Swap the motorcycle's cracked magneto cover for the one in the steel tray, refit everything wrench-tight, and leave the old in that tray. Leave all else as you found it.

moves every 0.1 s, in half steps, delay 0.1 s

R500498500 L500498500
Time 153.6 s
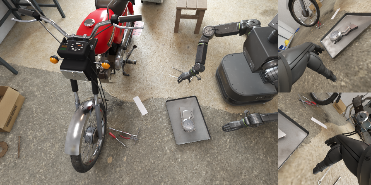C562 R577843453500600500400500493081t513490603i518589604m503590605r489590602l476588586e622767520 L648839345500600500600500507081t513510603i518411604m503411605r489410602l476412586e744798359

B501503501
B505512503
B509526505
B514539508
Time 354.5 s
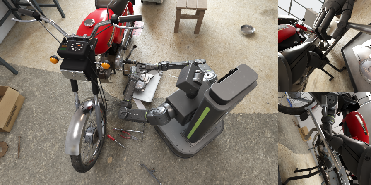C562 R484824477421556526438431463000t554580567i519568588m504570593r489566589l473557577e606806469 L465826473476591535484532407000t509460601i516466602m505462552r491463547l481464542e454805364

R532446475t500501500 L500498500t508497500i500504498
R549440471t500501500
R558444473
R552454477
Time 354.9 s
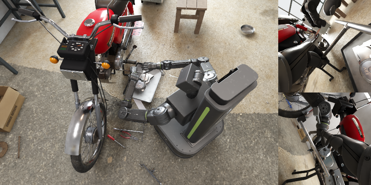C562 R490815473421556526438430463000t555580567i519568588m504570593r489566589l473557577e611803471 L465826473476591535484532407000t509459602i517466602m505462552r491463547l481464542e454805364

R537468485
hold
hold
hold
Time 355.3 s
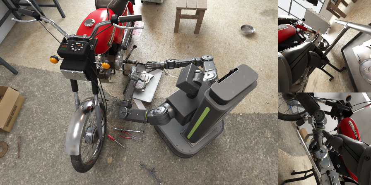C562 R496810471421556526438430463000t554581567i519568588m504570593r489566589l473557577e619799472 L465826473476591535484532407000t509459602i517466602m505462552r491463547l481464542e454805364

hold
Ri500502502m500501500
Rt498502498i501514506m500508505r500503502l500501500
Rt496504497i502534505m500527508r499517507l499507504
Rt494505496i502541498m500543502r498536505l497524506
Rt495504497i502533491m500544491r497547494l495538499
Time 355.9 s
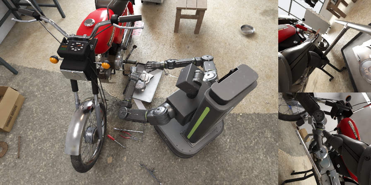C562 R496810471421556525439430463000t553582566i520583595m504581599r489571592l473559578e619799472 L465826473476591535484532407000t509459602i517466602m505462552r491463547l481464542e454805364

Rt496503499i501518490m500529488r498537487l495536491
Ri501508493m500515489l497521490
Ri500502498m500504496 Lt507497499
Rt499496505i501495505m500479513r500494506l500499500 Lt506497499i501504499
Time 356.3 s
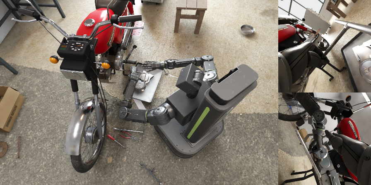C562 R496810471421556525439430463022t548586563i522616586m504625591r486617586l467598576e619799472 L465826473476591535484532407000t509459602i517466602m505462552r491463547l481464542e454805364

Rt496490511i502489510m500433512r502455518l501483511 Lt506497500i500505498
Rt489485514i502479515m500411480r505418498l509447510 Lt504497500
Rt482483513i501483511m501433450r506423463l514433482 Lt504497499i498506497
Rt485488507r503456450l512450463 Li501504498
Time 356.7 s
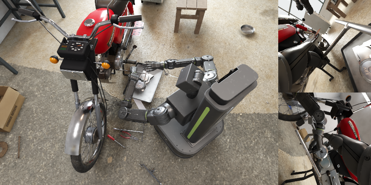C562 R496810471421556525439430463000t542578574i524606594m504561602r489575601l470581585e619799472 L465826473476591535484532407000t509461603i517465603m505462552r491463547l481464542e454805364

Rt492493503i500493503r501490467l507481463 Lt507494498i503504498
Rt497498498m500501494l503499482 Li503503499
Rt500499499m500500498r500501495 Lt504495499
Lt504497499i498505498
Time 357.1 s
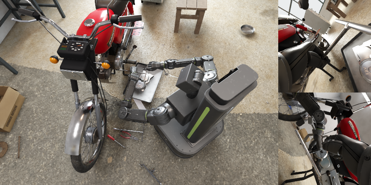C562 R496810471421556525439430463000t528567580i524593601m505533555r492531553l481531548e619799472 L465826473476591535484532407000t510460602i519466603m505462552r491463547l481464542e454805364

Rt500499500m500500499r500500498
Rr500500499e500512494 Lt505496499i498506497
Lt507494499i501504498
Re499522489 Lt509493499
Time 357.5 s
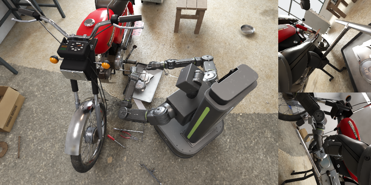C562 R496810471421556526439430463000t528566579i524592602m505534554r492531550l482531546e619800471 L465826473476591535484532407000t507462602i515466602m505462552r491463547l481464542e454805364

R503502503503500505500 L500496503
R503508508510500516500 L503492508i499505497
R505514515516502527500 L504492511
R505518518521502534500 Li498507497
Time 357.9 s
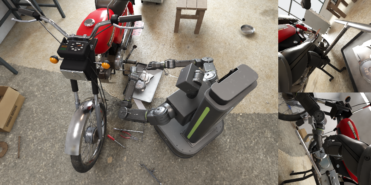C562 R496811471420553526441429462000t527566579i524592602m505534554r492532550l482531546e619804469 L465826473476591535484532407000t510460603i518465603m505462552r491463547l481464542e454805365

R506520521522502535500 Li501505498
R506520521522502535500 L500494500t510493498
R500526503512502529500
R495534472496502520500 Lt508494499i500506497
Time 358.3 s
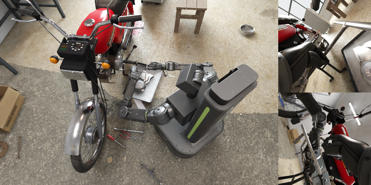C562 R497813475411533532455424453000t527566579i524592602m505534554r492532550l482531546e619812463 L465825474476591535484532407000t508461603i516465603m505462552r491463547l481464542e454805366

R489552443479502511500
R488574426472500508500e486566432
R489596434468500506500e483558435
R495612461468500506500
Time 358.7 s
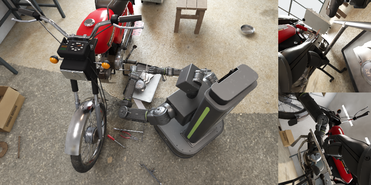C562 R496821468409526531462417459000t527566579i524592602m505534554r492532550l482531546e617823454 L465825474476591535484532407000t508462604i516465603m505462552r491463547l481464542e454805366

R501614498468500506500
R508604536469500505500i500499501
R514576566469500505500
R517538587469500505500i500498501
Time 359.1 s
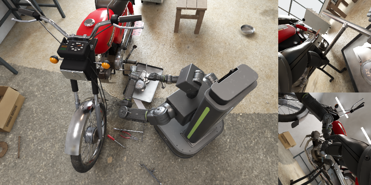C562 R495838464408528526465410474000t527566579i524594601m505534554r492532550l482531546e613828448 L465825475476591535484532407000t508462604i516465603m505462552r491463547l481464542e455805366

R517496592469500505500
R516456585469502505500
R512424559469502505500
R504400522468502506500 L501498498
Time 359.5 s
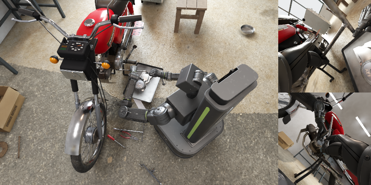C562 R498843479407530520468405493000t527566579i525592602m505534554r492532550l482531546e611825453 L465825475476591535484532407000t508462604i516465603m505462552r491463547l481464542e454805366

R497394482468500506500i499500500 Lt509492498
R489402440468500506500
R484426409468500506500i500502499
R480460384468500506500
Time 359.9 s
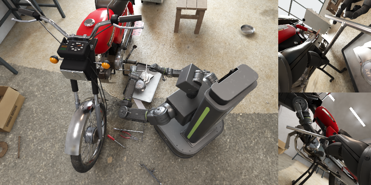C562 R498828481406530516471405509000t527566579i524590603m505534554r492532550l482531546e616824452 L465825474476591535484532407000t508461604i516465603m505462551r491463547l481464542e454805366

R479500381469500508500i501503499
R481540388469500508500e485554402 Li500505498
R487574414476500506500i502501500e489528443
R492598451485500502500
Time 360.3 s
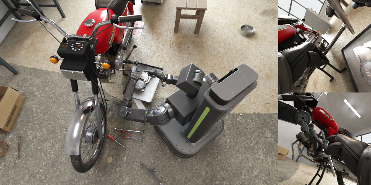C562 R494824460405529510475408529000t527566579i523593602m505534554r492532550l482531546e614835435 L465825474476591535484532407000t508462604i516465603m505462551r491463547l481464542e454805366

R500606494
R508600536
R515576571
R519544597i499498501
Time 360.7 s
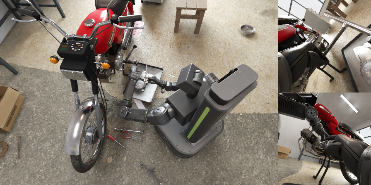C562 R493838455404528508476410535000t527566579i525595601m505534554r492532550l482531546e613836435 L466825475476591535484532407000t508462604i516465603m505462551r491463547l481464542e455805366

R521502606i499498501
R520462602i498498501
R515426580500500500500
R509400548
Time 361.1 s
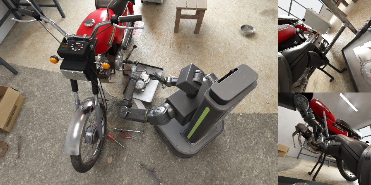C562 R497844472404529507476410535000t527566579i525592602m505534554r492532550l482531546e612830446 L466825475476591535484532407000t508462604i516465603m505462551r491463547l481464542e455805366

R502390507
R495394466i499501499
R488416431
R484448403
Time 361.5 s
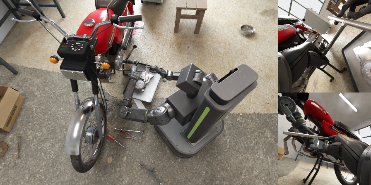C562 R497828476405529507475410535000t527566579i523590603m505534554r492532550l482531546e616828448 L465825474476591535484532407000t508462604i516465603m505461550r491463547l481464542e454805366

R482488394i502502499
R482530396i502502499
R486566419
R491594447i502500500
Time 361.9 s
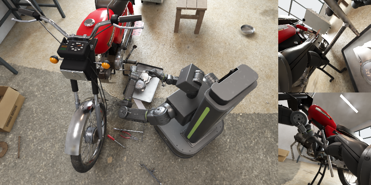C562 R495823460405529508476410535000t527566579i523592602m505534554r492532550l482531546e614836433 L465825474476591535484532407000t508462604i516465603m505462550r491463547l481464542e454805366

R499604486e495490527
R506604527i502499501
R510582543
R509548535i499498501
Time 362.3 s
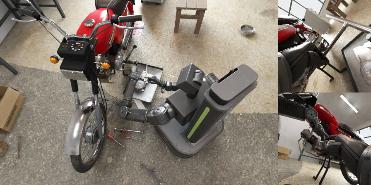C562 R494839455404528508476409535000t527566579i526595601m505534554r492532550l482531546e613836434 L466825475476591535484532407000t508462604i516465603m505462551r491463547l481464542e455805366

Ri498497501
hold
hold
Ri498499501
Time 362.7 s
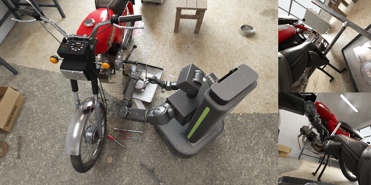C562 R495846459404528507476409535000t527566579i525593602m505534554r492532550l482531546e612834438 L466825475476591535484532407000t508462604i516465603m505462551r491463547l481464542e455805366

R502500507
R507504538
R512504574i499499500
R516482597
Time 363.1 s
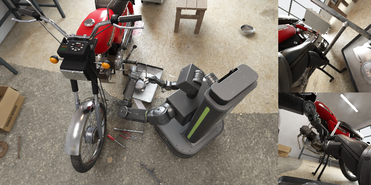C562 R495846461404529507476410535000t527566579i525592602m505534554r492532550l482531546e612834439 L466825475476591535484532407000t508462604i516465603m505462551r491463547l481464542e455805366

R518452598
R515418571
R510396540
R501390496i499502499
